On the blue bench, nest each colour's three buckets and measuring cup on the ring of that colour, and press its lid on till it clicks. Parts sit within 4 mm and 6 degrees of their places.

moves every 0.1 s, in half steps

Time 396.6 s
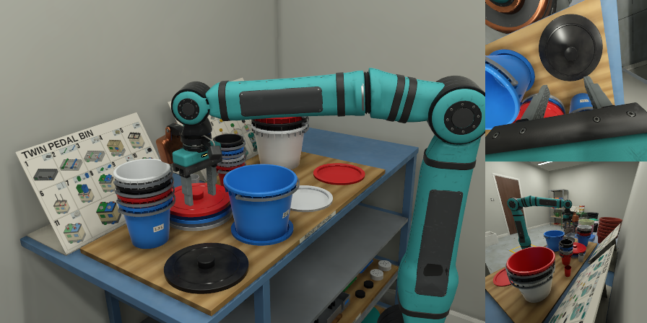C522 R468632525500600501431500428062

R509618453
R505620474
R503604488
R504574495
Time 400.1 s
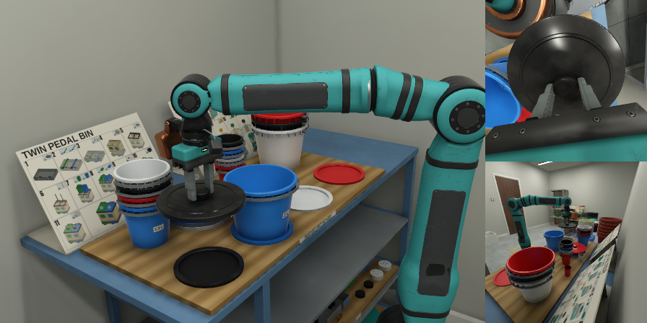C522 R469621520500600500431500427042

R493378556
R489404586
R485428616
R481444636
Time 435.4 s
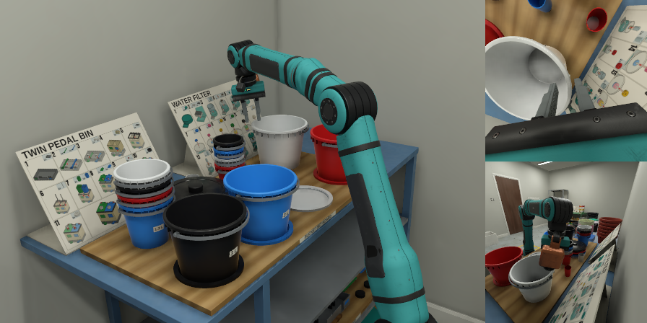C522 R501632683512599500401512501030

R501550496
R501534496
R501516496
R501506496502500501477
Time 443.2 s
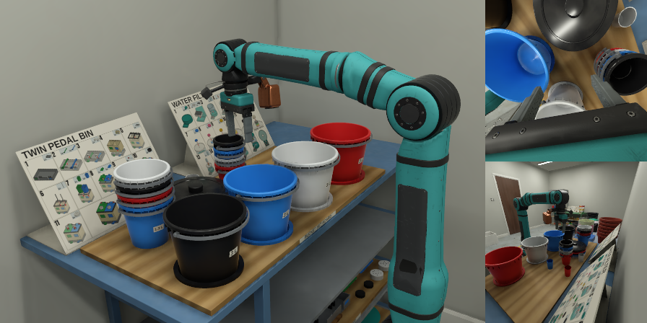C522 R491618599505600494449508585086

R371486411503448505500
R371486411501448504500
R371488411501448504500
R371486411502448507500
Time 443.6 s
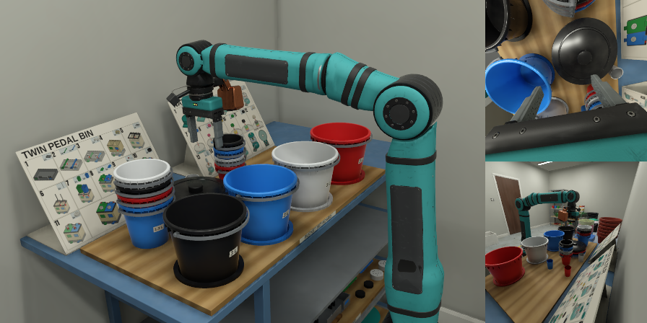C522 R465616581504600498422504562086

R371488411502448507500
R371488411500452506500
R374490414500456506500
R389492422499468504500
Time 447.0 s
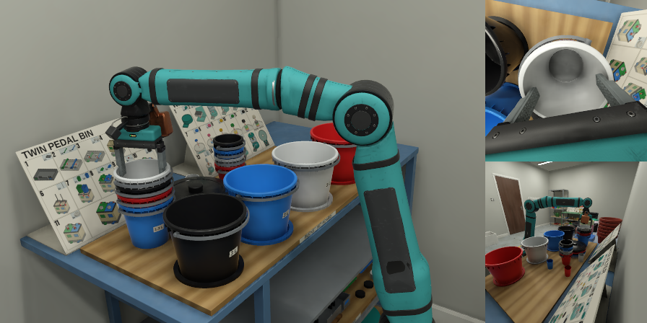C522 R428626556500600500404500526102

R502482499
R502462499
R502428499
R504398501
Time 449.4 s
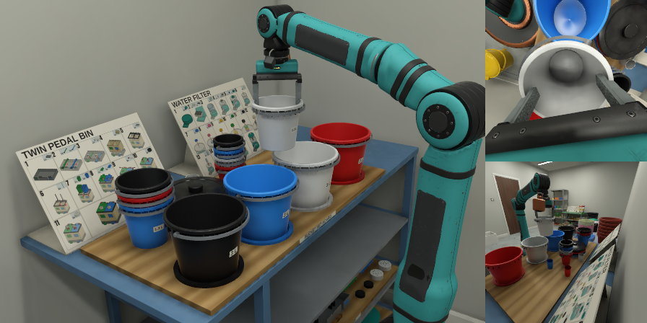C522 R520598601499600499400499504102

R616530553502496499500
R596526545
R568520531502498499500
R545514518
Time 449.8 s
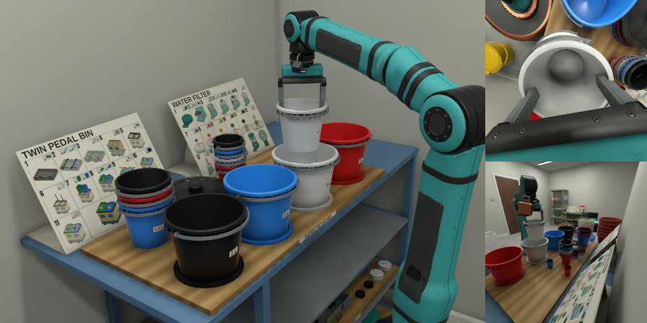C522 R536602608499600500400499502102

R523508508
hold
hold
hold
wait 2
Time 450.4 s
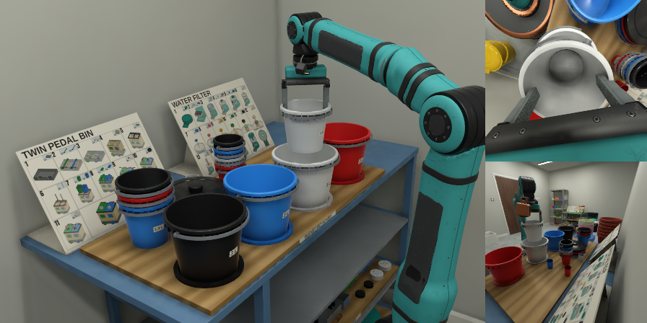C522 R538603609500600500400500502102

R499498498
R499498496
hold
hold
hold
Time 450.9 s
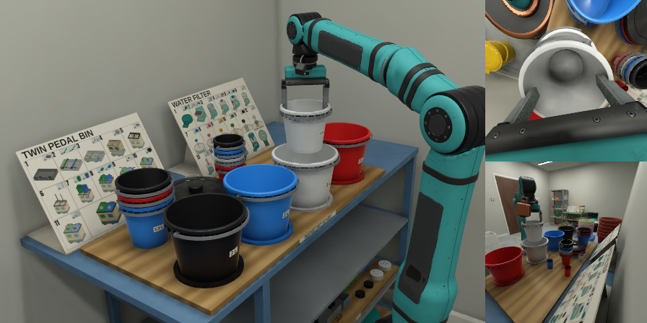C522 R538603609500600500400500502102

R501512498
R501528498
R501562498
R501590498
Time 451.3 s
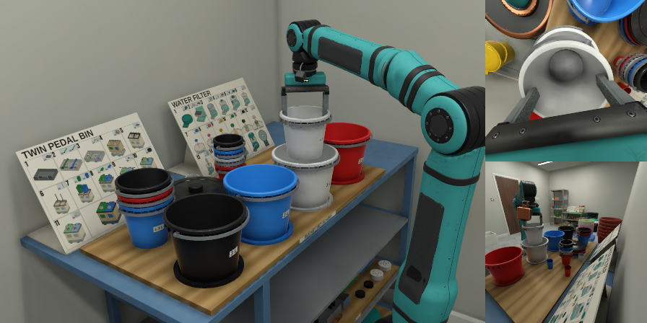C522 R538611609500600500400500502102

R501616498
R501628498500500500500
R502624499
R502608499
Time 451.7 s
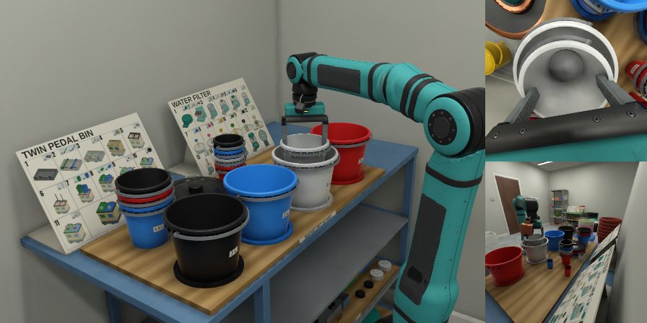C522 R538633609500600500400500502102

R502582499
R501558496
R501536496
R501520498
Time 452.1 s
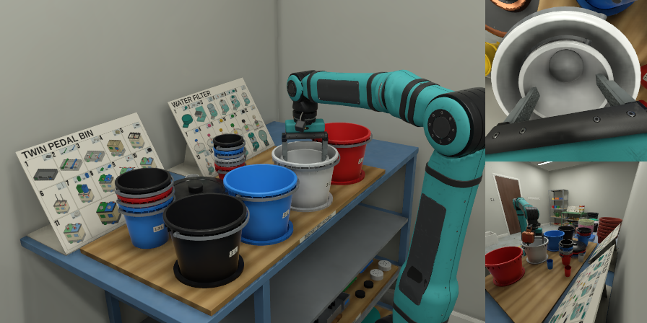C522 R538643609500600500400500502102

R501510498
hold
hold
R501498498500500500490
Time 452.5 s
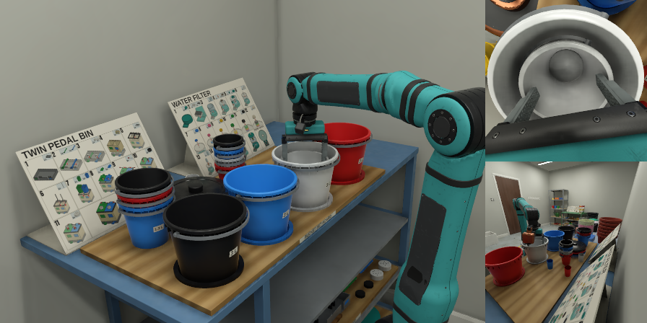C522 R538644609500600500400500502102

R501498498500500500490
R502498499500500500490
R502498499
hold
R501498498
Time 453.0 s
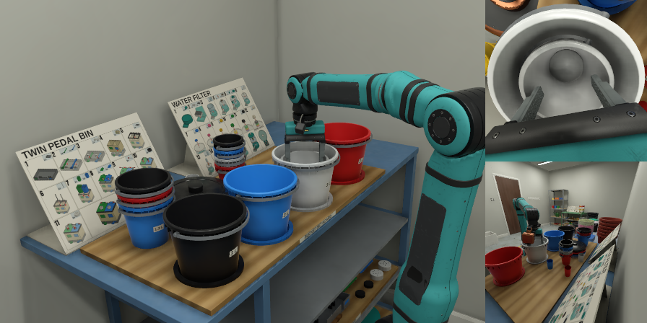C522 R538644609500600500400500502086

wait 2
R501484498
R501466498
R501440498
R499426498
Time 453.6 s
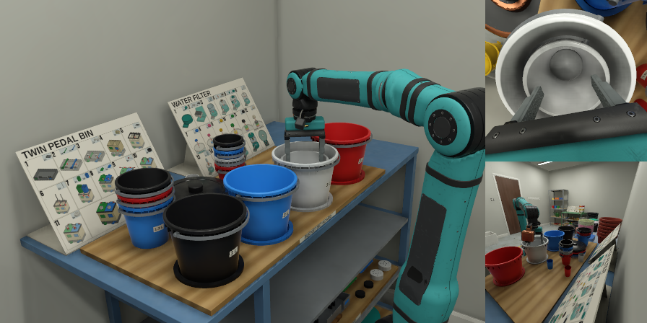C522 R538640609500600500400500502086

R482430489
R460446479
R425460463
R396468449498498499500
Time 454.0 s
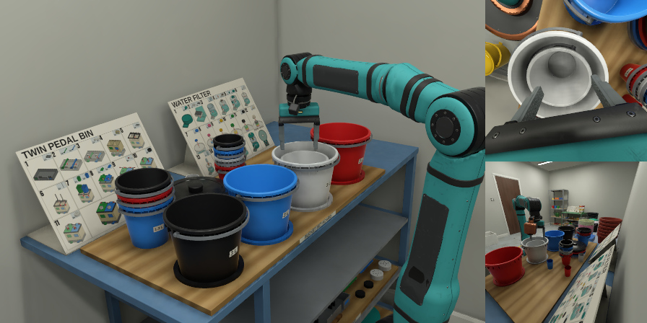C522 R531629606500600500400500502086

R376474439
R369478435499496502500
R367480434
R365482434
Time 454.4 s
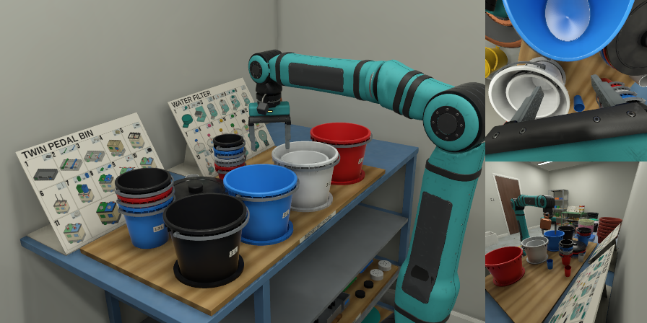C522 R509625595501600500400501500086

R365486434499498502500
R365486434
R365488434498496501500
R365488434
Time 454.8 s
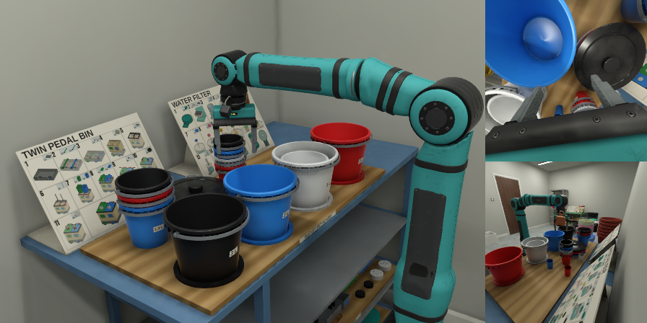C522 R485623583501600501400501499086

R363488433498496501500
R363488433
R365488434499498502500
R365490434499498502500
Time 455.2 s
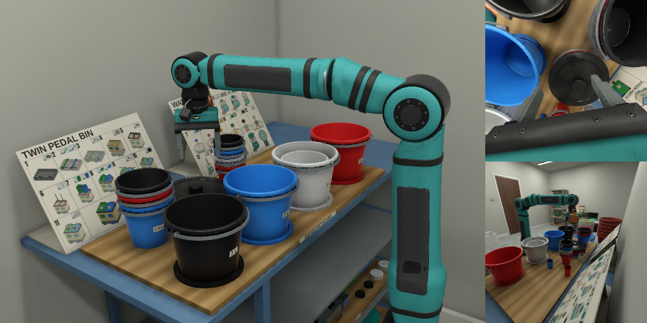C522 R461621571501600500400501497086

R367492434499496502500
R368494437
R382496445
R403496455
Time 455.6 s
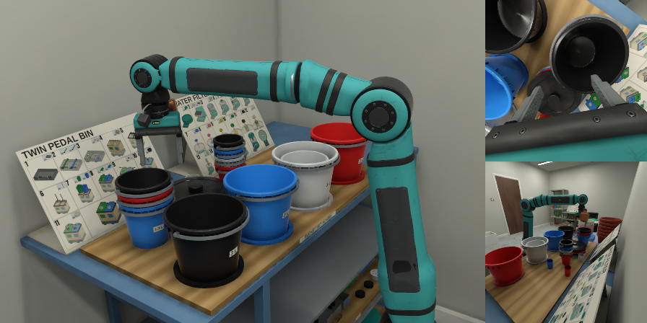C522 R438620560501600501400501495086

R434500467
R458502478
hold
R493498496
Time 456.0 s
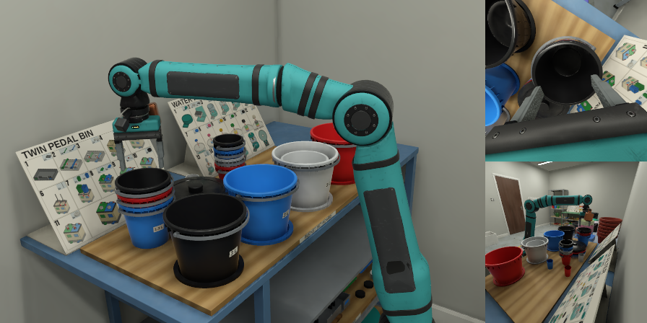C522 R428620555500600500400500495086

hold
hold
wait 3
R506498502
R505498504
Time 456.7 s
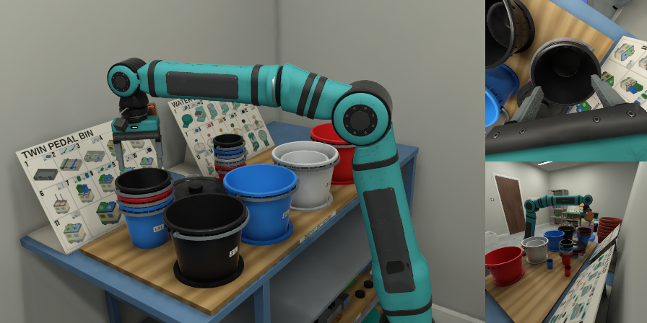C522 R428620555500600500400500495086

hold
hold
hold
hold
R504512501
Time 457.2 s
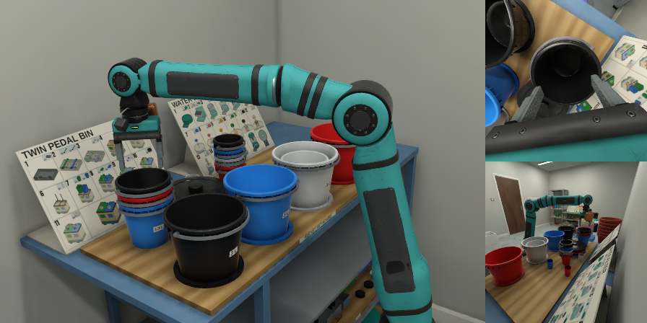C522 R428620556500600500400500495086

R504528501500502500500
R504548501
R502554501
R502548499
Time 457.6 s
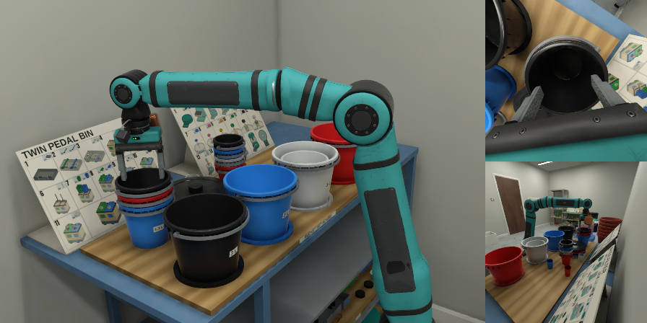C522 R428629556500600500400500496086

R502532499
R504514499
R504504501499500502521
hold
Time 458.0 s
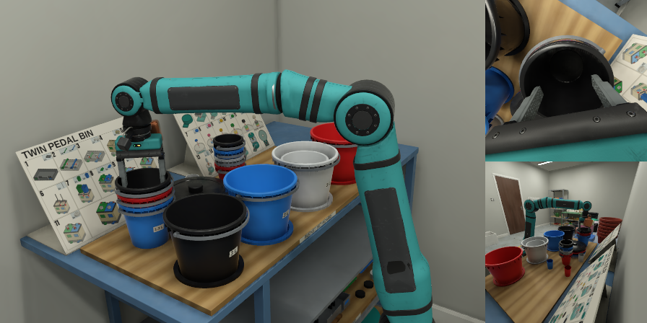C522 R428632556500600500400500496098

R502498501500498500500
hold
hold
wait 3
R502482501
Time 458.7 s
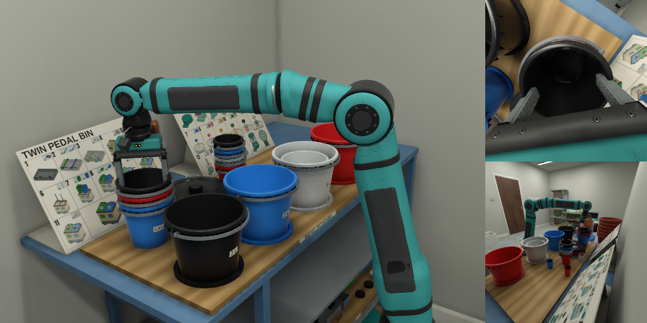C522 R428632556500600500400500495102

R502462501
R502426501
R504396499
R504372499499496502500
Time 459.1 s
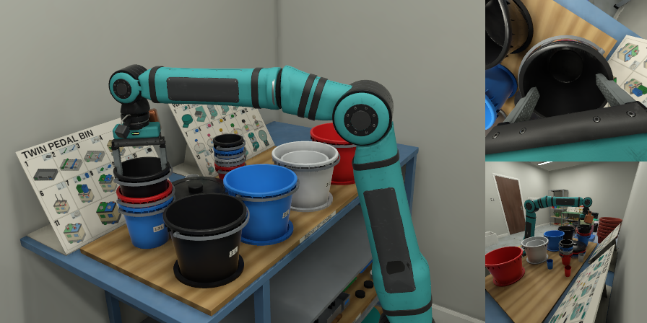C522 R428622556500600500400500495102

R510364494500494500500
R523376484500490500500
R541396466500488500500
R567426444500486500500
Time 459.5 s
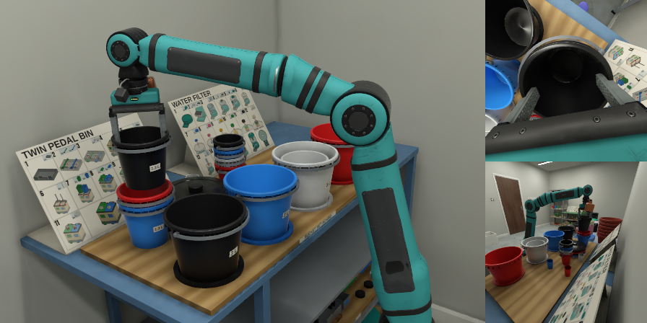C522 R431600553500600500400500490102

R589452425500484500500
R605482411500484500500
R611504404500482500500
R614520403498482499500
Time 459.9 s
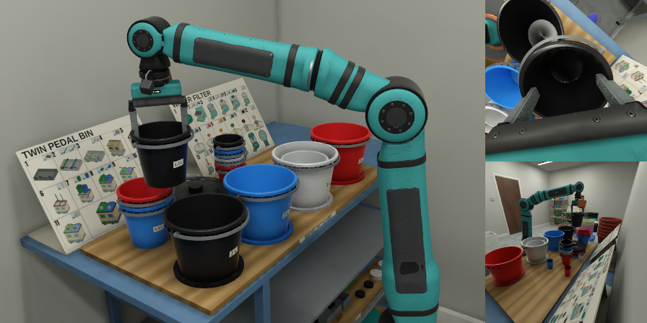C522 R448596538500600501402500480102

R611526406498484499500
R599528417498488499500
R581524433500490500500
R556520453
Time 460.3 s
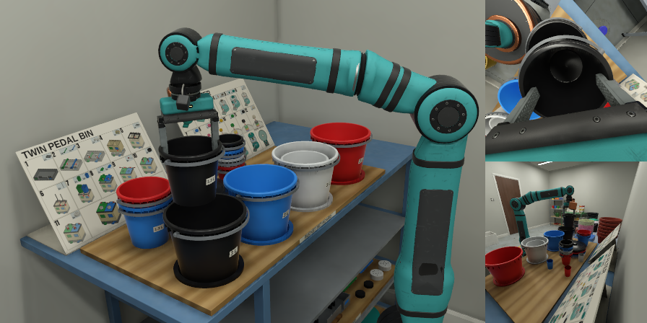C522 R466601524500600500404500472102

R535516470
R518510486
hold
hold
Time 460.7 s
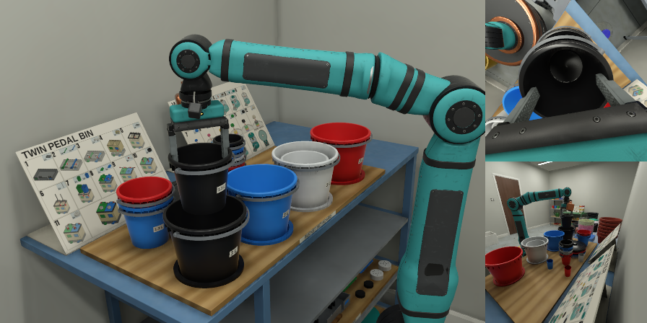C522 R470603520500600500404500471102

hold
R502510499
R502528499
R502560501
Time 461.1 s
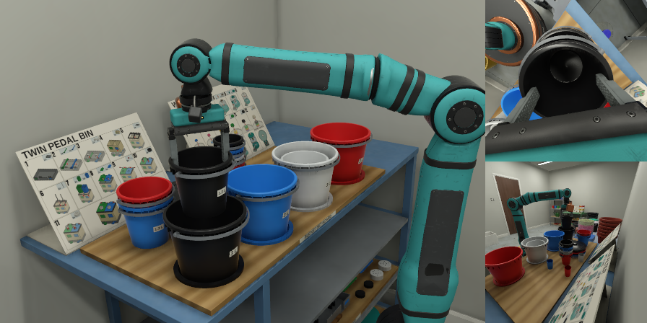C522 R470607520500600500404500471102

R502590501
R502618501
R502630499
R504622499
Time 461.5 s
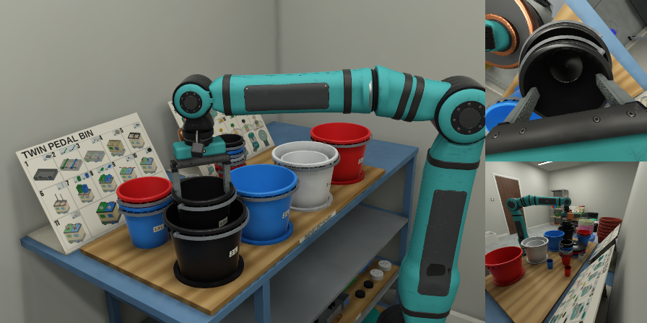C522 R470628520500600500404500471102

R504606499499500502500
R504580501
R502558501
R502536501
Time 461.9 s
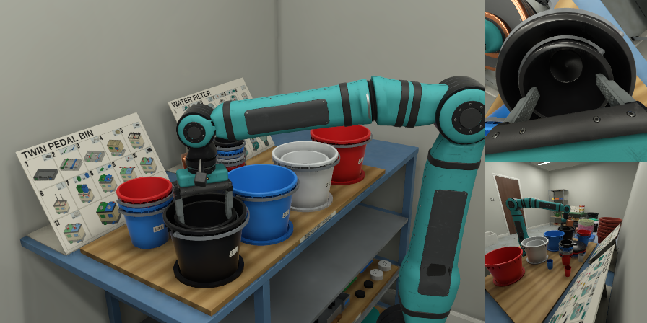C522 R470642520500600500404500471102

R502522499
hold
hold
R502498501
R502498501500500500490
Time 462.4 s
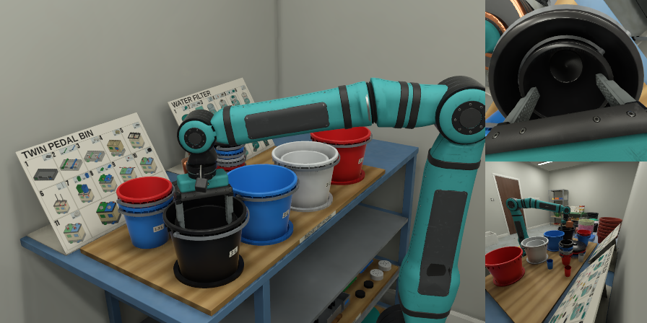C522 R470644520500600500404500471102

R502498501500500500490
R502498501500500500490
R502498501500500500494
hold
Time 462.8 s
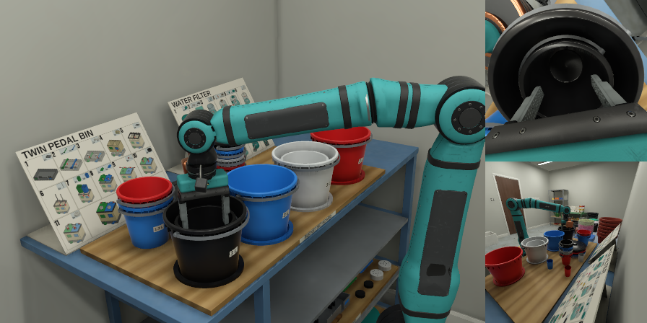C522 R470644520500600500404500471086

hold
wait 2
R502482499
R502464499
R502440499
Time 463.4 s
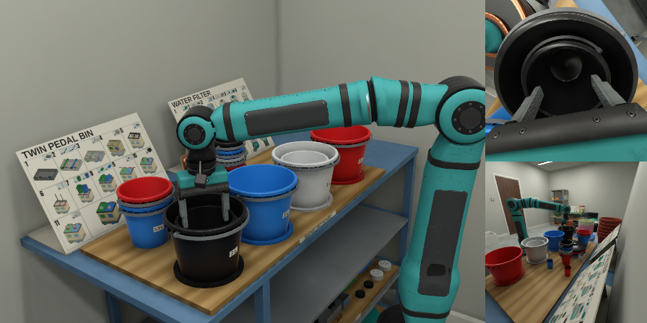C522 R470641520500600500404500471086

R499424502
R486428513
R467442530
R439460556500498500500
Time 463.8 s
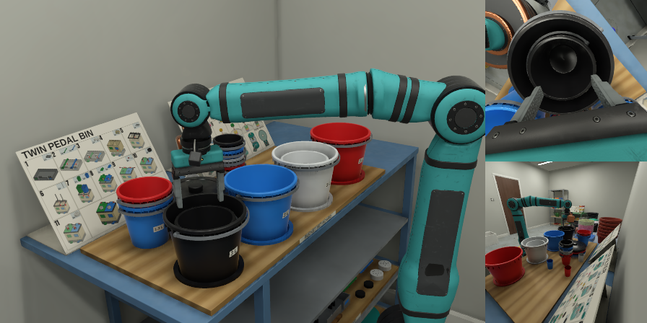C522 R468630522500600500404500471086

R415472576500496500500
R398480590500494500500
R393486595500494500500
R390490598500494500500
